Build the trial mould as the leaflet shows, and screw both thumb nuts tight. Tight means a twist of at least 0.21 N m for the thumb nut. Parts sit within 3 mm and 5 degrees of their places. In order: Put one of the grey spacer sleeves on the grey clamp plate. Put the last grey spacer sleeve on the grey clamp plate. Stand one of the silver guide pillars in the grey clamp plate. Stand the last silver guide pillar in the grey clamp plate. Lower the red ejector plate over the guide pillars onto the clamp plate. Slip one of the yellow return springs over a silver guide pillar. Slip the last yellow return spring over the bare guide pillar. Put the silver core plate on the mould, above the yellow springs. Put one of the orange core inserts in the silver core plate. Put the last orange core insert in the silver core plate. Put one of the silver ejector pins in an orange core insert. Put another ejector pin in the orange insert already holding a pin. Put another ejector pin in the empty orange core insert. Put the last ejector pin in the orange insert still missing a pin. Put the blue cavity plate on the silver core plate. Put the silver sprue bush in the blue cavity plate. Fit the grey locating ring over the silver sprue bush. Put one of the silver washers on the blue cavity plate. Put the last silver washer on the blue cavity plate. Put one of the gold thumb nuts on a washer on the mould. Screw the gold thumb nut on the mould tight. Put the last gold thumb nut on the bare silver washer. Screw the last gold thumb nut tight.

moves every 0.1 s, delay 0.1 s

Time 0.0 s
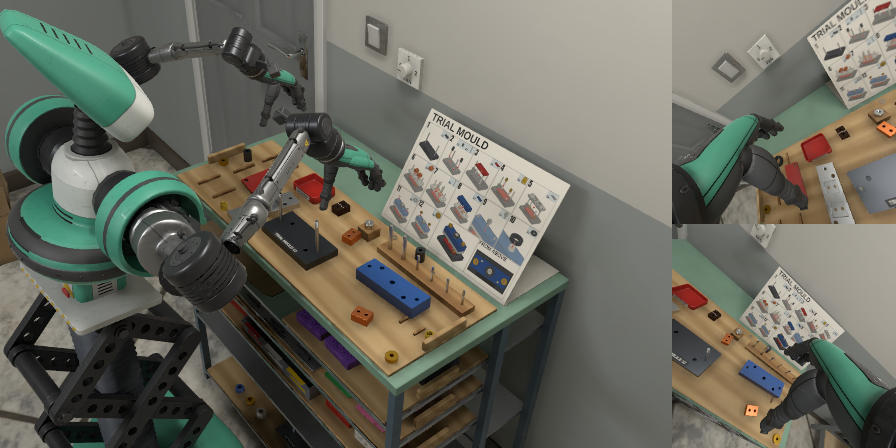C537 R507705543500600500574500568096t515488623i521606624m504606625r487607622l472604602e454677452 L471709632500600500426500432096t515512623i521394624m504394625r487393622l472396602e382687655

hold
B499496498
B498487494
B496476489
B495466485
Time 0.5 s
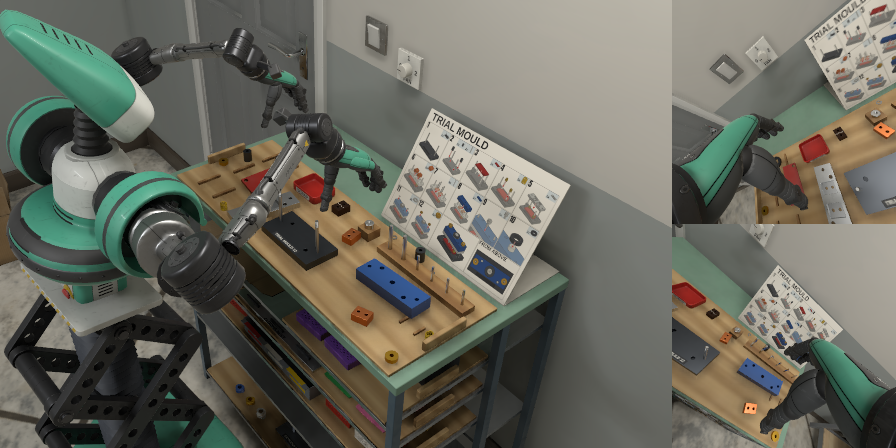C537 R508705540500600499574500567096t515488623i521606624m504606625r487607622l472604602e454677449 L473709630501600499426500433096t515512623i521394624m504394625r487393622l472396602e384687654

B493460482
B493459481
B493464483
B495472487
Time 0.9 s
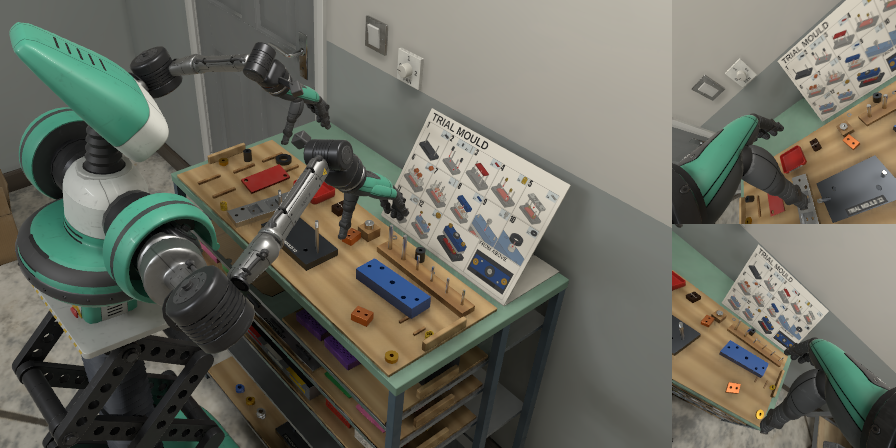C537 R518706518500600500578500563096t515488623i521606624m504606625r487607622l472604602e458677433 L487709609500600500422500437096t515512623i521394624m504394625r487393622l472396602e397687640

B497483492
hold
hold
hold
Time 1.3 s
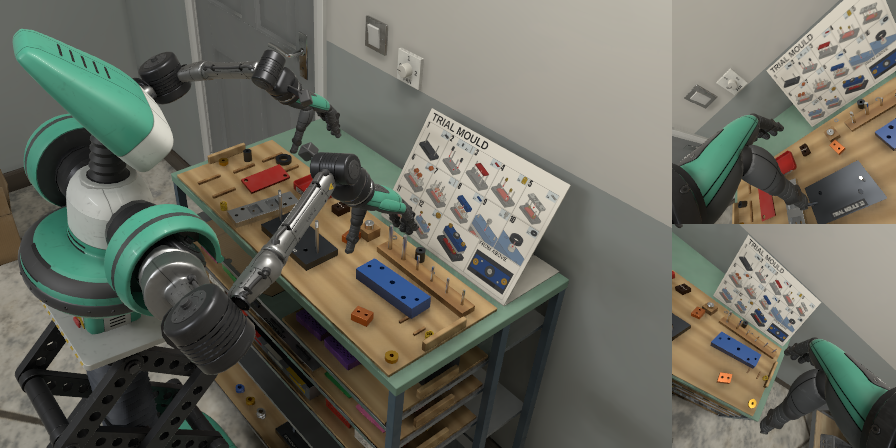C537 R520706510500600500579500562096t515488623i521606624m504606625r487607622l472604602e459677424 L491709602500600500421500439096t515512623i521394624m504394625r487393622l472396602e404687633

hold
hold
hold
Rr500499500
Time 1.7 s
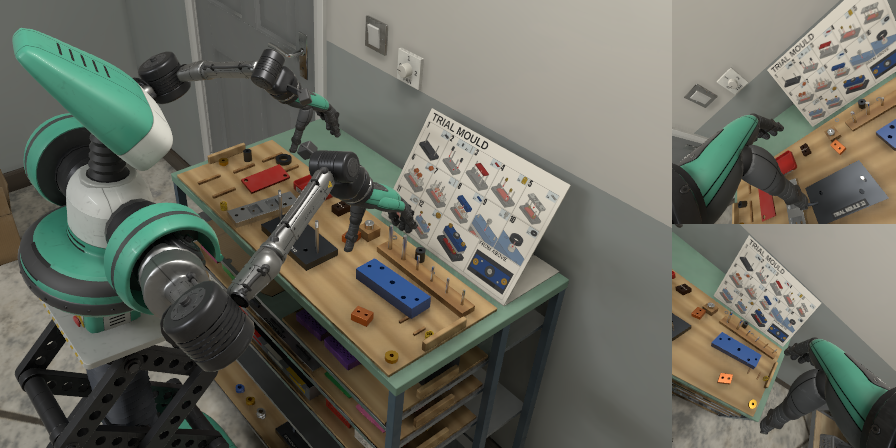C537 R520705511500600500579500562096t515488623i521606624m504606625r487607622l472604602e459677424 L491709602500600500421500439096t515512623i521394624m504394625r487393622l472396602e404687633

Ri501500500m501500500r500480501l501492504
R499499501i502500500m502500500r501448487l503463506
Rr502437457l507439486
Ri502500500r502457447l507445457
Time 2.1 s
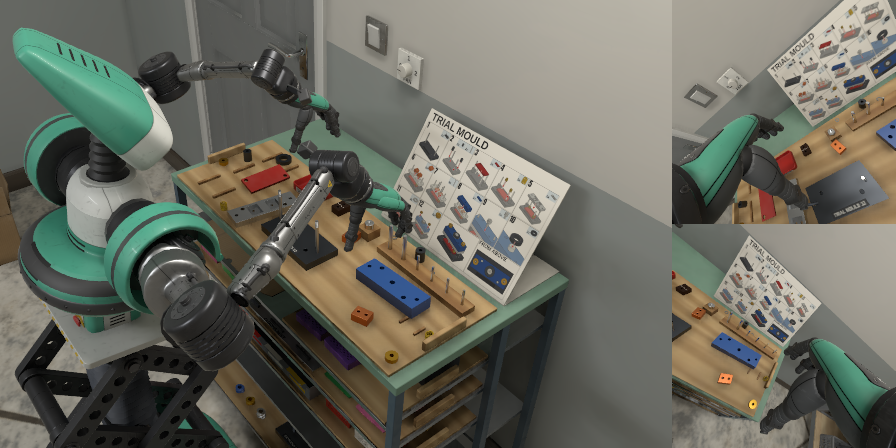C537 R520705511500600500579500562096t515488623i522605624m505606625r488583622l473592608e459677424 L491709603500600500421500439096t515512623i521394624m504394625r487393622l472396602e404687633

Rr502485460l504473453
Rr501498486l501496471
Rr500500498l500500493
R500500500r500500497l500500497
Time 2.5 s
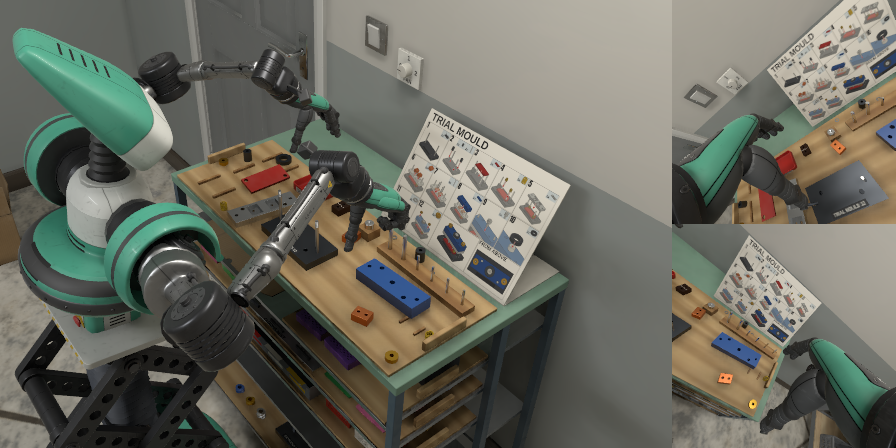C537 R520705511500600500579500562096t515488623i524605624m506606625r490540569l479539562e459677424 L491709602500600500421500439096t515512623i521394624m504394625r487393622l472396602e404687633

R502500500501500500500l500500498
R505502500502499501500r500500498e505508499
R510504501504497502500r500500499e511516499
R515508504506496502500e517524500
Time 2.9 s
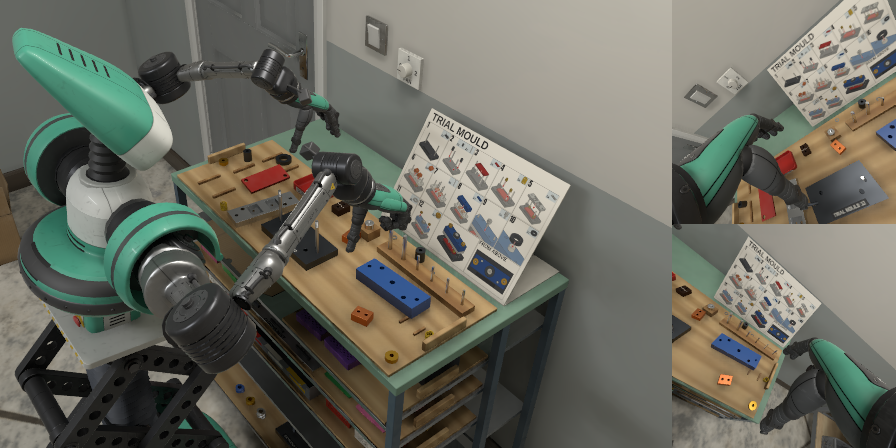C537 R521706511499600502578500562096t515488623i524605624m506606625r490540567l479539560e460678424 L491709602500600500421500439096t515512623i521394624m504394625r487393622l472396602e404687633

R519512508507494503500e521528502 L500499500
R521517514508492504500e527533507
R522521521508490504500e532537513
R521525531506488503500e536537519
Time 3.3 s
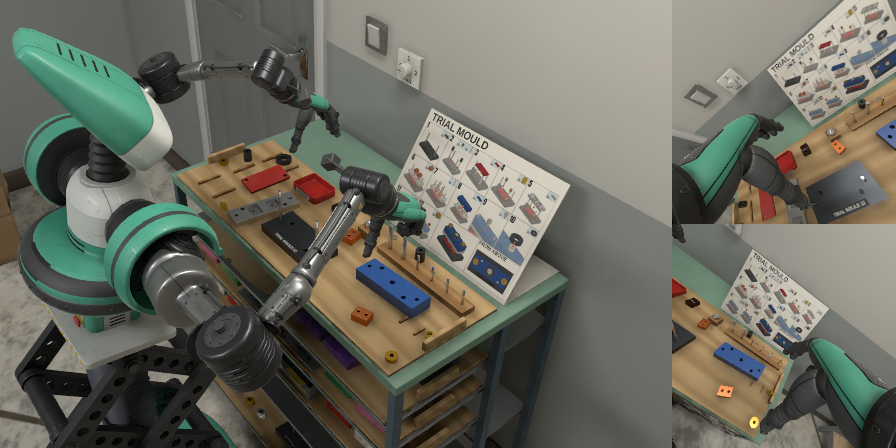C537 R529711515493599512572496569096t515488623i524605624m506606625r490540566l479539560e468689425 L491709602500600500421500439096t515512623i521394624m504394625r487393622l472396602e404687633

R519527541504486501500e538533528
R514528550502484500500e539528534
R509527556500482499500e537521540
R503523559498482496500e533513543
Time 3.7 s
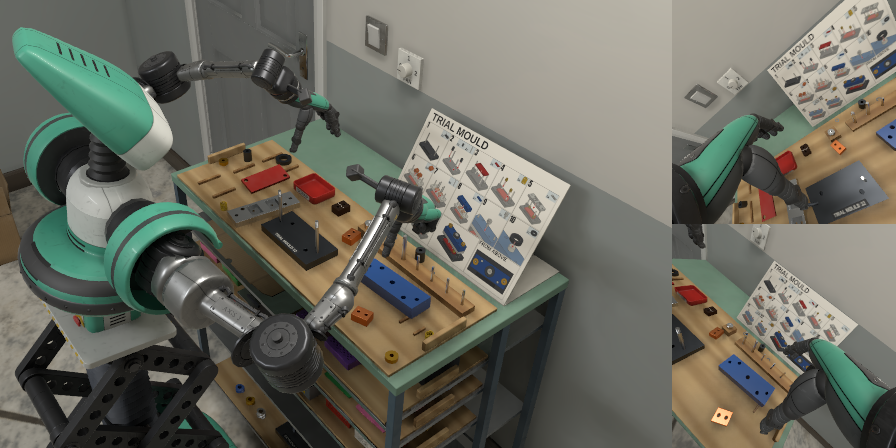C537 R535721530488598515559495581096t515488623i524605624m506606625r490540566l479539560e484703435 L491709602500600500421500439096t515512623i521394624m504394625r487393622l472396602e404687633

R499520558496482494500e529505544
R496516554495483493500e524500544
R495513546495485493500e519498540
R494509538495488493500e513495532
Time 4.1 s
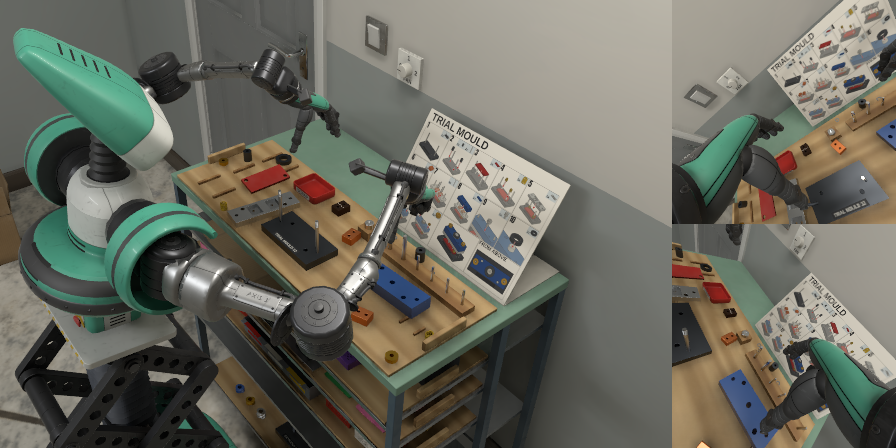C537 R535731556492600506533497594096t515488623i524605624m506606625r490540566l479539560e497706454 L491709603500600500421500439096t515512623i521394624m504394625r487393622l472396602e404687633

R495507528496491493500e509493524
R496503518498494495500
R498501508499497498500
hold
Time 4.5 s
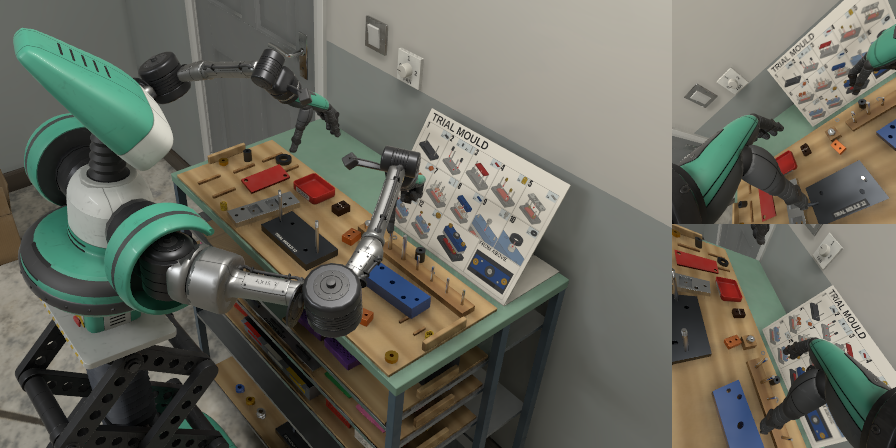C537 R534733565499600500522500598096t515488623i524605624m506606625r490540566l479539560e501704465 L491709603500600500421500439096t515512623i521394624m504394625r487393622l472396602e404687633

hold
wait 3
Li501500500r500508501l500502501
Li502500500m501500500r500538496l502520507
Li502500500m502500500r502563471l505552498
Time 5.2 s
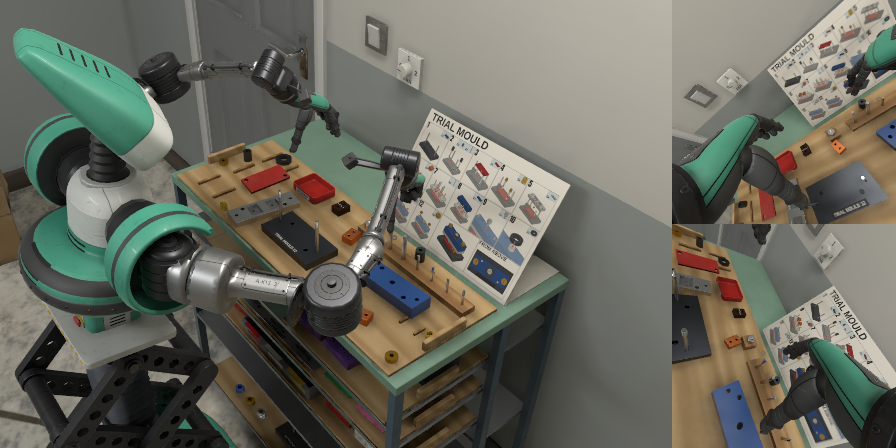C537 R534733566500600500521500598096t515488623i524605624m506606625r490540566l479539560e501704465 L491709603500600500421500439096t515512623i521394624m504394625r488395622l472396602e404687633

Lr502554450l507562471
Lr502528451l505542452
Li501500500r501505472
Ll501501484
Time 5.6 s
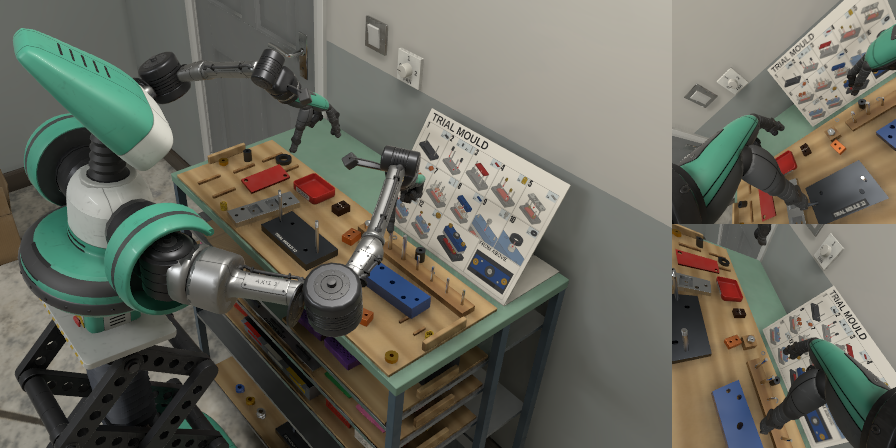C537 R534733566500600500521500598096t515488623i524605624m506606625r490540566l479539560e501704465 L491709603500600500421500439096t515512623i523394624m506394625r490460577l479461579e404687633

Lr500500497l501500498
R501502501500499499500t500505501i500491501m500494500 L497503505t500495501i500509501m500506500l500500497
R503505503500497499500t500511501i500486501m500489500 L492508513t500489501i500514501m500511500r500500499l500499497
R506509506500495500500t500511501i500486500m500488500 L485515524500501500500t500489501i500514501m500512500
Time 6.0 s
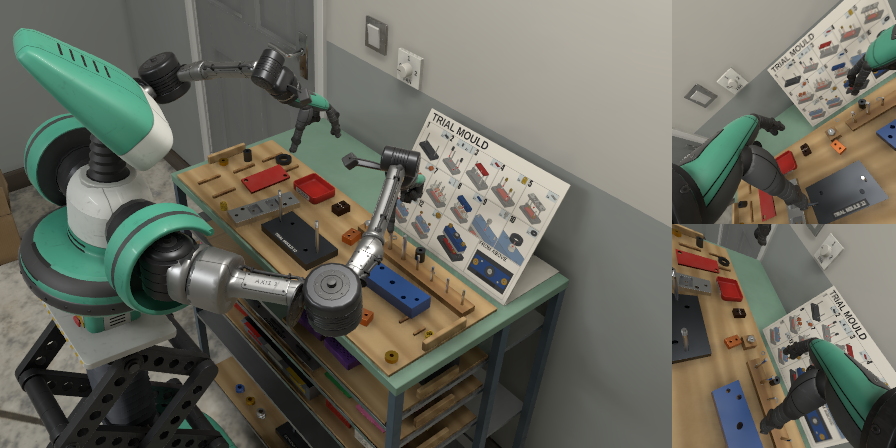C537 R534733566500600500521500598096t515489623i524603625m506605625r490540566l479539560e501704465 L491710603500600500421500439096t515511623i524397625m506395625r490460567l479462562e403688633

R509513509500492500500t500513500i500489500m500488500 L479521535t500487500i500511500m500512500
R513517510500490500500t500512500i500488500m500488500 L476525542500501500500t500487500i500511500m500512500
R515521512500488500500t500513500i500487500m500488500 L474526543500501500500t500487500i500511500m500512500e457516519
R516523512500487500500t500513500i500489500m500488500 L474526543500502500500t500487500i500511500m500512500e455515516
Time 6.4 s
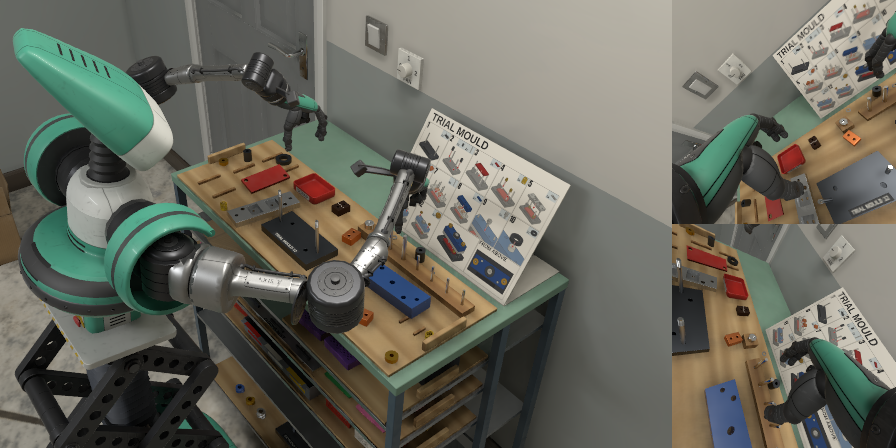C537 R538739569500600500511500599068t515504624i524586625m506589625r490540566l479539560e502706470 L483717616500600500420500439068t515495624i524414626m506411625r490460566l479461560e392694641

R517523513500486499500t500511500i500495500m500489500 L474526542t500489500i500505500m500511500e457514512
R517523513500486499500t500503500i500497500m500495500 L475527543t500497500i500505500m500505500
R517523513501486500500t500502500m501496500 L475526543499501500500t500498500m500504500
R516524512501487500500t500501500i500498500 L475526543499502500500t500499500
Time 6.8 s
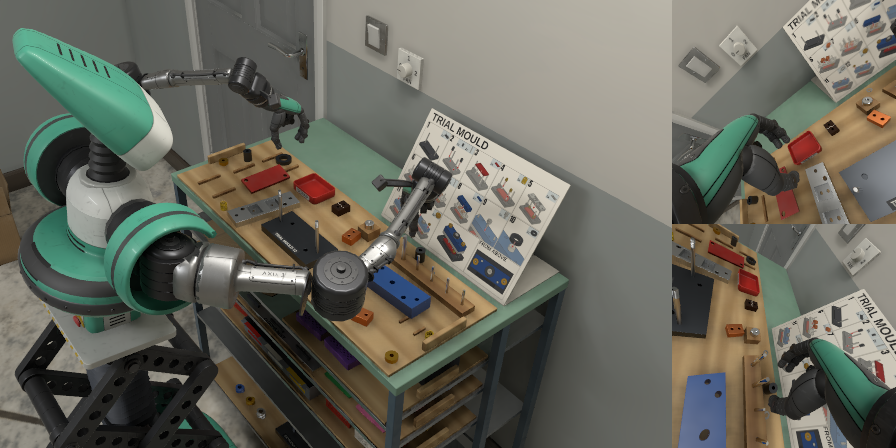C537 R545748574500600499491501600044t515517624i524576625m506576625r490540566l479539560e504710481 L473728633500600500419501441044t515482624i524424626m506424625r490460566l479461560e374700646

R515524511500488499500t501512498i499493499m500493498r500501498l500501498 L474526543t500488498i499506498m500507498r500500498l500500498
R512522510500490499500t500501500i500499500m500499500r500500499l500501500 L474526543500501500500t500499500i500501500m500501500r500500499l501500500
R508521507500493499500t499500500i500501500 L474526543500501500500t500501500i500499500l501500500
R505517504500496499500t499496501m500503501r500500501l500500501 L474526543500502500500r500500501l500500501e470503496
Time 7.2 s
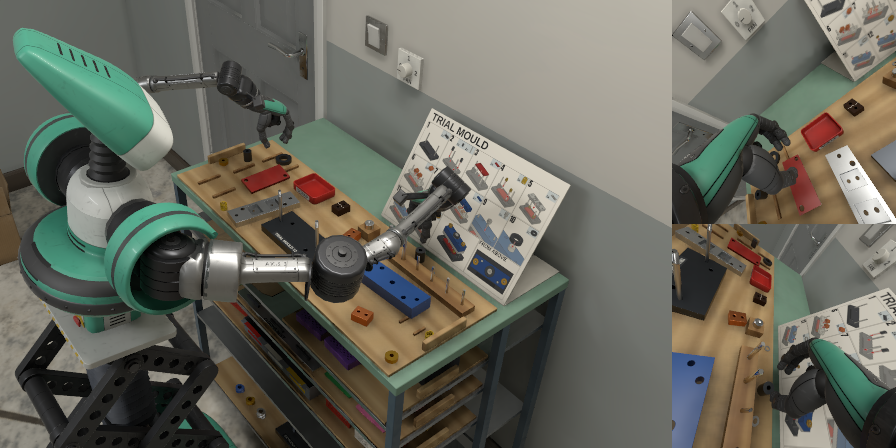C537 R551758579500600500474500597033t516523624i523571625m506571624r490540565l478540559e503713496 L463739651500600499418500443033t515476624i523429625m506429624r490460565l479461559e359705647

R503512502500498499500i500502500 L475526542
R502507501 L475526542501501500500
L474527543500501500500
R500500500500500500500 L474526543500501500500
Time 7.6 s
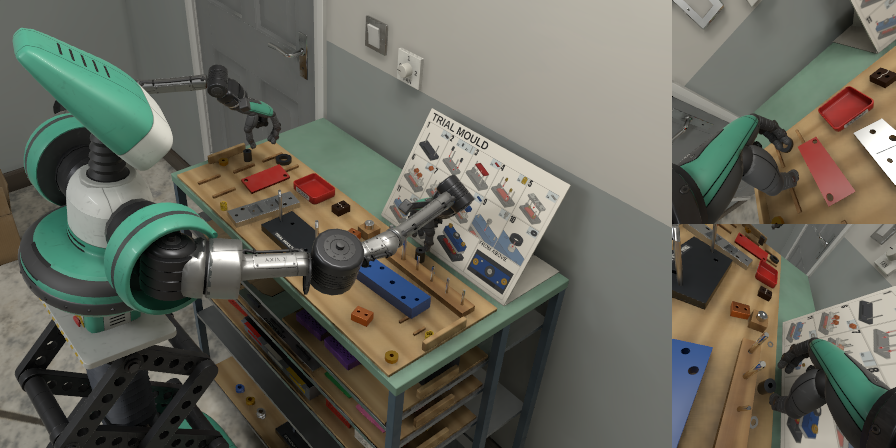C537 R552764580500600500470500595040t515519624i524574625m506574625r490540566l478540560e502714501 L452750669500600500417500445040t515481624i524426625m506426625r490460566l478461560e348707645

L475525542500501500500
L479522536
L484516527
L490509516
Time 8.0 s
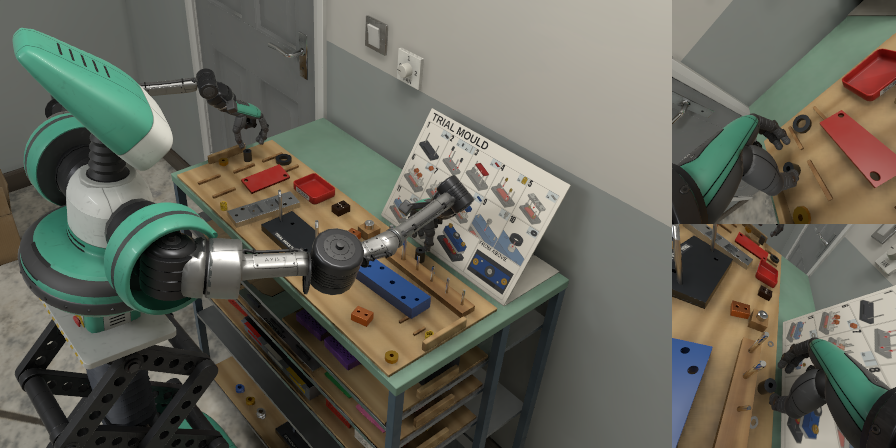C537 R552764580500600500470500595040t515519624i524574625m506574625r490540566l478540560e502715501 L442760686500600499416499446040t515481624i524426625m506426625r490460566l478461560e343709644

L496503507501501499500
hold
L500500499500500500500
hold
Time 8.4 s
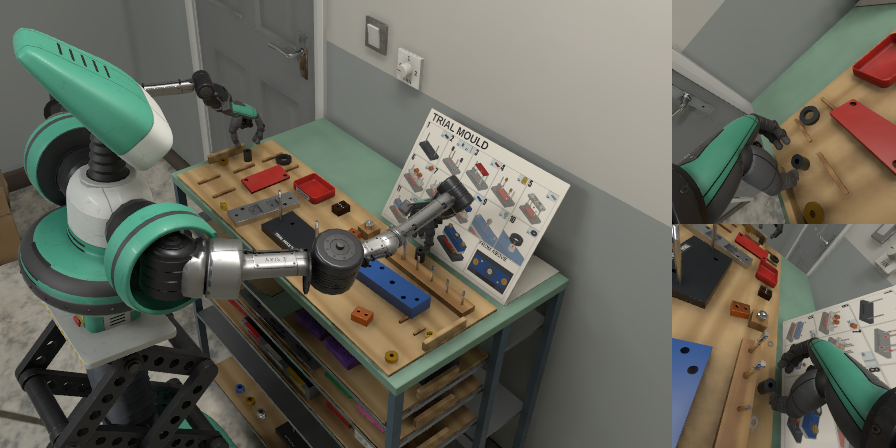C537 R552764580500600500470500595040t515519624i524574625m506574625r490540566l478540560e502714501 L440763690501600500415500447040t515481624i524426625m506426625r490460566l478461560e342709644

hold
R499508498t500506500i500496500m500495500
R498516496500499501500
R499520496i500496500m500495500
R499518498t500505500i500496500m500495500
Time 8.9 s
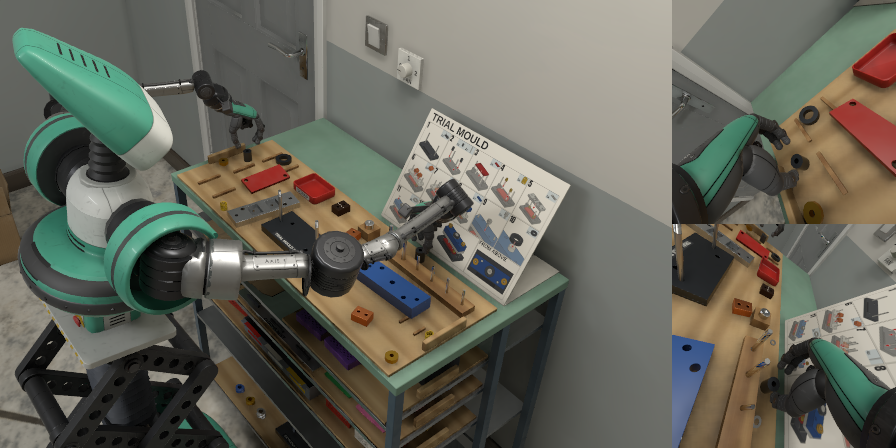C537 R552767579500600500470500595033t515523625i524572625m506571625r490540566l478540560e501716501 L440763690500600500416500446040t515481624i524426625m506426625r490460566l478461560e342709644

R500511500t500504500i500496500m500495500
Rt500504500i500496500m500495500
Rt500505500i500496500m500495500
Ri500496500m500495500
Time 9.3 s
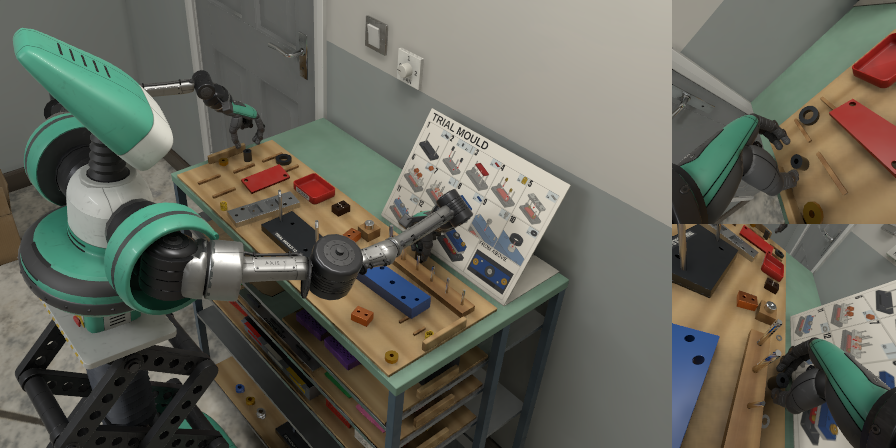C537 R552772579499600500469500595023t515528625i524567625m506565625r490540566l478540560e501718502 L440763690500600500416500446040t515481624i524426625m506426625r490460566l478461560e342709644

Rt500502500i500496500m500495500
Rt500499499i500495500m500500499
Rt500504499i500499500m500498499
Rt501512497i499498499m500495498r500500498l501500499
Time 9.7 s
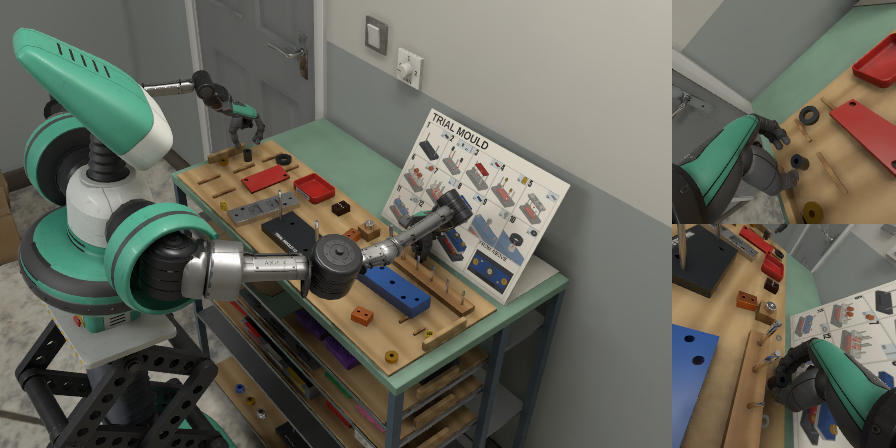C537 R552772579500600500469500595019t515529625i524563626m506562626r490540566l478540560e501718502 L440763690500600500416500446040t515481624i524426625m506426625r490460566l478461560e342709644

Rt501516496i499497498m500494498r500500497l501500497
Rt501512497
R499498500t501512496i499494498m500494497r500500497
R499491500t501512497r500500497l501500498
